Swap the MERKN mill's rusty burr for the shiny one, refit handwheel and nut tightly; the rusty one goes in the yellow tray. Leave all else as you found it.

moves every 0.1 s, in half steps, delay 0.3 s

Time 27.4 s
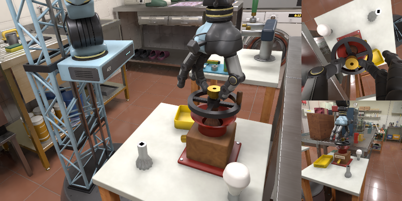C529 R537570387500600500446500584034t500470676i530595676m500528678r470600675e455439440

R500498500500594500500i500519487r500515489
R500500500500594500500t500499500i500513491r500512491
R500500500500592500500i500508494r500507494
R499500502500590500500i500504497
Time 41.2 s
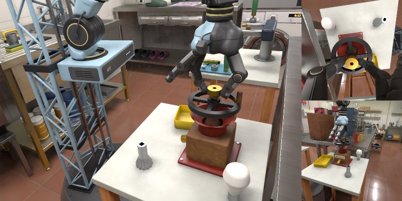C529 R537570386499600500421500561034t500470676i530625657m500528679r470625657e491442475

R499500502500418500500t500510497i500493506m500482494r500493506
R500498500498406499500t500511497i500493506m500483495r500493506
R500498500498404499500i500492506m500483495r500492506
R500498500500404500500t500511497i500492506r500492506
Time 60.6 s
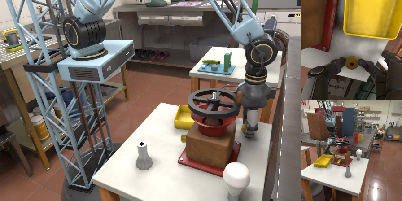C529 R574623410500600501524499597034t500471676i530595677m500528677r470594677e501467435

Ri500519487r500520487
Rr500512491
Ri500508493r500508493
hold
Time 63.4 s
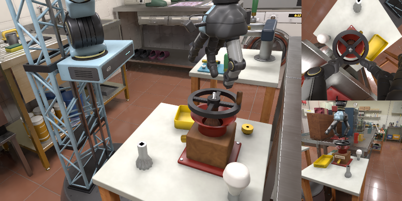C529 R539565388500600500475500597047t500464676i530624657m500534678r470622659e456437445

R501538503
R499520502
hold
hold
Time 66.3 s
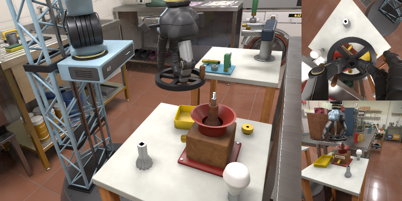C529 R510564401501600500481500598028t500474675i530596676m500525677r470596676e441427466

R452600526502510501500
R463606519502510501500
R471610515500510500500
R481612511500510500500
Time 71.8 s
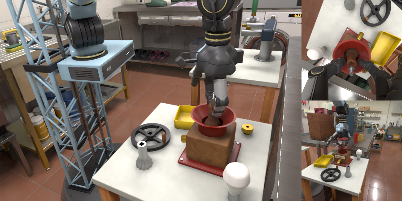C529 R537584387500600500499500600028t500474676i530624657m500525678r470625657e462442438

R500498500t500510496i500496504m500485494r500494505
R498488499t500517493i500493506m500476490r500493506
R498472499t500518493i500493506m500474489r500493506
R500442500t500518493i500492506m500474489r500492506
R501422503i500492506r500492506
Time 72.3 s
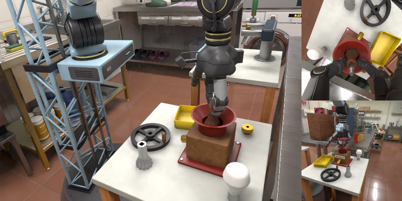C529 R537583387500600500499500600022t500477676i530621660m500522678r470620661e462442438

R499408502i500492506r500492506
R499404502i500492505r500492505
R500402500i500492505r500492505
R501408503i500492505r500494504
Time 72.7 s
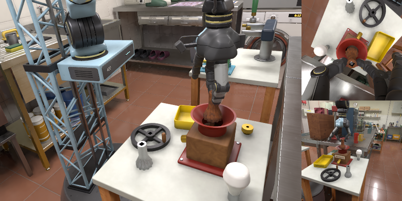C529 R537569387500600500499500600021t500477676i530612667m500521678r470612667e457438444

R500426514i500492505r500493504
R500444536
R499466567r500498501
R499486593i500499500r500498501
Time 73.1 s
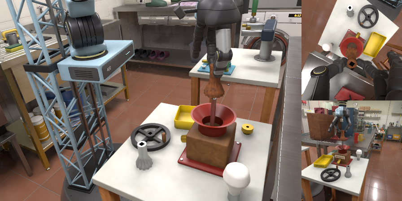C529 R537551388500600500499500600021t500477676i530603673m500521678r470603673e453433452

R498510604
R499530603
R499554593i500497501
R500574579
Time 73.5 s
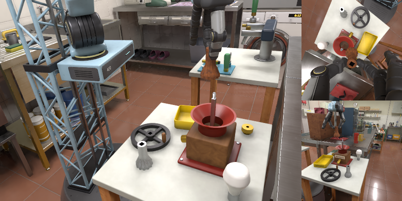C529 R537548405500600499499501600021t500477676i530599675m500521678r470600675e449429463

R500588562
R499598545i500497501r500499500
R499604531
R500606522
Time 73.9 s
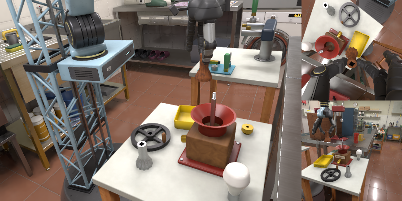C529 R537563422500600499499501600021t500477676i530597675m500521678r470599675e451428466

R500600514r500497501
R499588509
R499562504
R499536502
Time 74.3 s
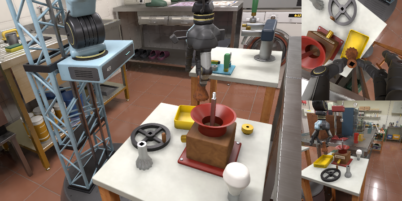C529 R537585427500600500499500600021t500477676i530594676m500521678r470597675e461434457

R500514500
hold
hold
R499496502
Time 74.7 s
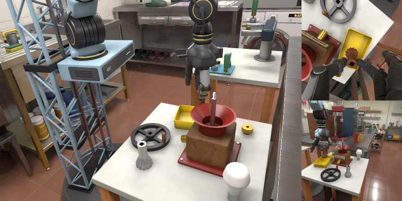C529 R537595428500600500499500600021t500477676i530594676m500521678r470595676e466437452

hold
hold
R500510500
R500526500
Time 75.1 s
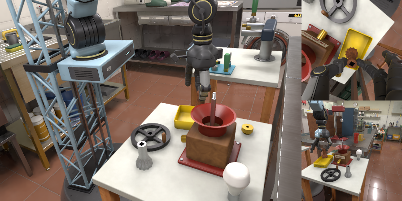C529 R537595428500600500499500600021t500477676i530594676m500521678r470595676e466437453

R500544500
R500554500
R498544499
R500528500
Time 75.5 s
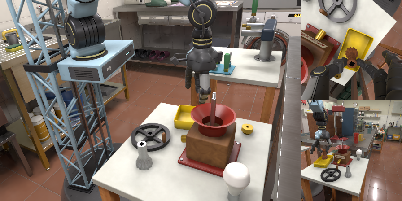C529 R537600428500600500499500600021t500477676i530594676m500521678r470595676e469439450

R500514500
R500508500
R500502500
hold
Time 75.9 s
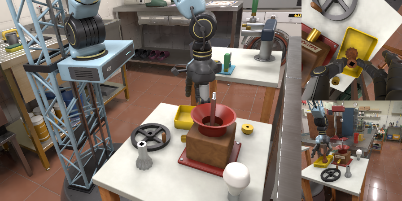C529 R537608428500600500499500600021t500477676i530594676m500521678r470595676e474443447

R500502500
hold
R500504500t500513495m500480492
R500502500t500504499m500493498
Rt500499500m500500501
Rm500501500
Rt500499500
Rt500499500m500500499
R500498500t500497500m500502500
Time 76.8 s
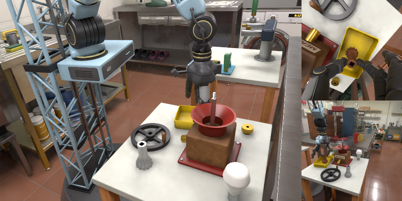C529 R537608428500600500499500600024t500475676i530594676m500523678r470595676e474443446

R500486500t500493500i500510495m500507500r500510495
R498470499t500491500i500517491m500509500r500519489
R492448494t500494500i500517491m500506500r500520488
R481434485i500516489r500517488
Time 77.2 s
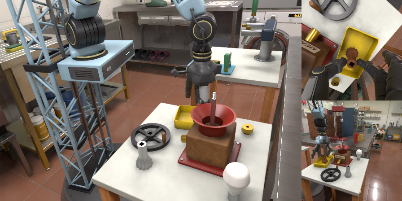C529 R537607428500600500499500600030t500473676i530596676m500526678r470597675e474443447

R460432466500502500500i500514489r500512491
R438444445500504500500i500511491r500508493
R423460432502506501500r500505496
R417474426502506501500i500504497
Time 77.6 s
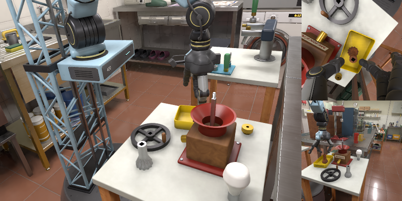C529 R533595424500600499499501600041t500467676i530617663m500531678r470619661e464437452

R414486424
R412492423500504500500
R412496423500506500500
R412500423499506502500
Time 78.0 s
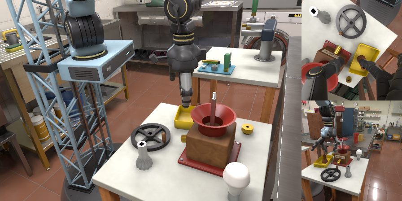C529 R516589409500600500503500600041t500467676i530624657m500531678r470625657e451433452

R414506424499506502500
R414514427
R423528432499504502500
R437540444499504502500
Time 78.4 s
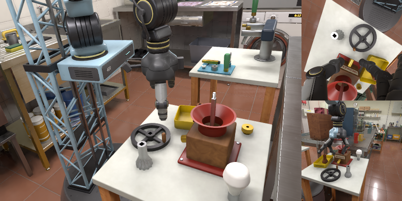C529 R497589393500600500507500600041t500467676i530625657m500531678r470624657e443433449

R461540465
R482532483
R497518498
hold
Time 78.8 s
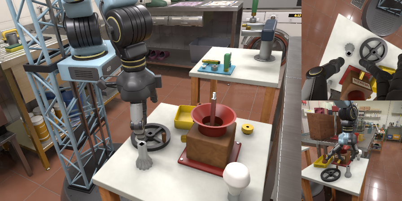C529 R484596382500600501509499600041t500467676i530625657m500531678r470624657e440437440

hold
hold
R501510498
R502522497
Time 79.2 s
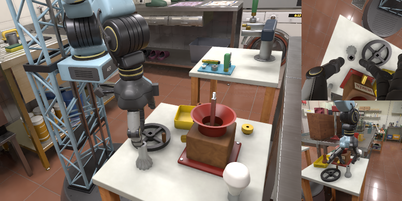C529 R483598381500600500509500600041t500467676i530625657m500531678r470624657e440438438

R504538498
R503546499
R503542499
R500528500
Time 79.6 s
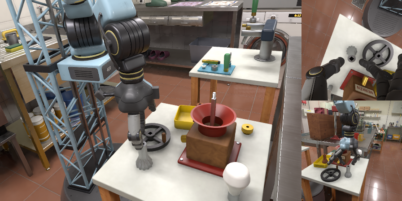C529 R484603381500600500509500600041t500467676i530625657m500531678r470624657e442440435

R500514500498500499500
hold
hold
hold
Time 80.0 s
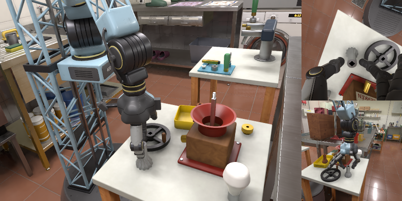C529 R484609381500600500509500600041t500467676i530625657m500531678r470624657e444443430

Rt500504500m500497500
R502500501t500507500m500493500
Rt500510500m500490500
Rt500511500m500489500
Rt500505499i500499501m500494498r500499501
Rt500510496i500493506m500486494r500495504
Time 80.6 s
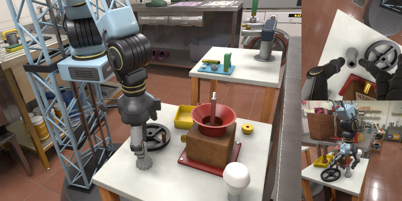C529 R484609381500600500509500600033t500471676i530625657m500527678r470624657e444443430

Rt500515494m500477490r500493506
R500498500t500516494i500492506m500475490r500493506
R500486500t500517494i500492506m500475490r500492506
R500470500i500492506r500492506
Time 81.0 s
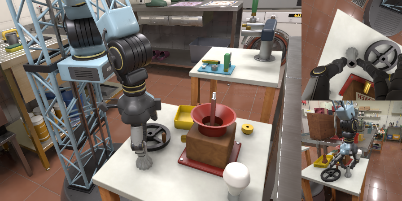C529 R484609381500600500509500600023t500476676i530621660m500522677r470622660e444443430

R500440500i500492505r500492506
R502414501500498500500i500492505r500492505
R506394502500494500500i500492505r500493504
R511386502500490500500i500492505r500496502
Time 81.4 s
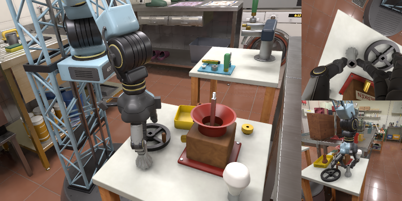C529 R484606381500600500509500600021t500477675i530612667m500522677r470613667e442440434

R518386502502488501500i500492505r500495503
R527388503502486501500i500493503r500494503
R537392505502486501500
R549396506500488500500
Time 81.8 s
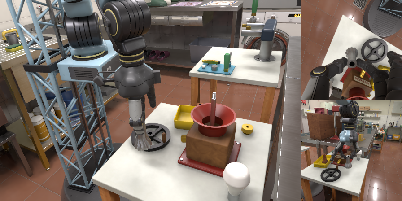C529 R486584381500600499504501600021t500477675i530602673m500522677r470605671e437432450

R562406507500488500500t500516494i500498501r500496502
R575418509500488500500
R589434511503488499500
R600448511501488498500
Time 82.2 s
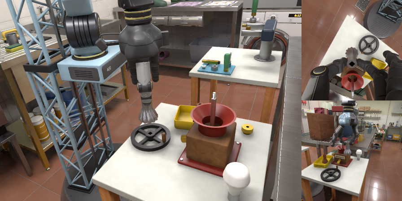C529 R494562382500600499495501600021t500477675i530596675m500522677r470599675e437428460

R608468511500488500500
R609484512500488500500
R604496513500490500500
R592504510500492500500
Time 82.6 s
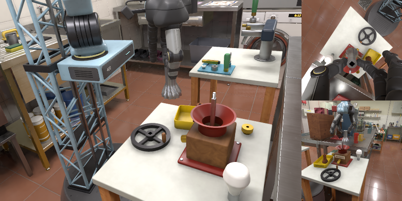C529 R514549384500600500486500599021t500477675i530595676m500522677r470596676e442429458

R562510507
R536514504499498497500
R511508502
hold
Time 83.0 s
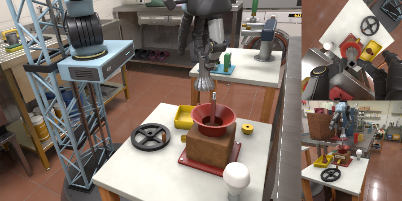C529 R534549387499600500479500598021t500477675i530595676m500522678r470596676e450434450

R500498500
hold
R500498500
R500500500500502500500
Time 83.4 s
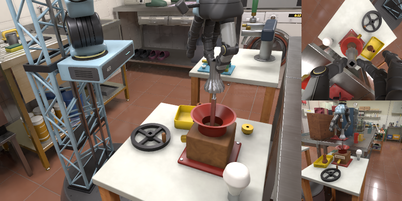C529 R537551387500600500479500598021t500477675i530595676m500522677r470596676e451434449

R503504499500504500500
R503508499500504500500
R500508500
R499508502
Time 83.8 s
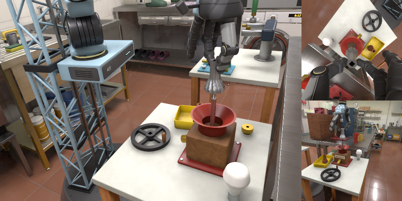C529 R537552387500600500480500598021t500477675i530595676m500522677r470596676e451435448

R500508500
R500508500
R498506499
R497506501
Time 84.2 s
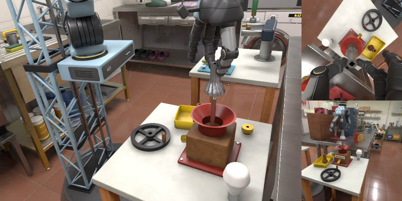C529 R537554387500600500481500598021t500477675i530595676m500522677r470596676e452435447

R500508500
R500508500
R500508500
R499508502
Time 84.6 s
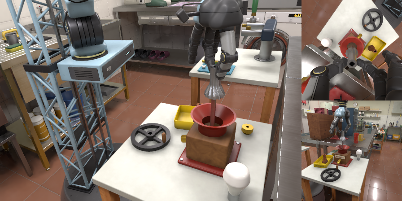C529 R537556387500600500481500598021t500477675i530595676m500522677r470596676e452435447

R499508502
R500508500
R500506500
hold
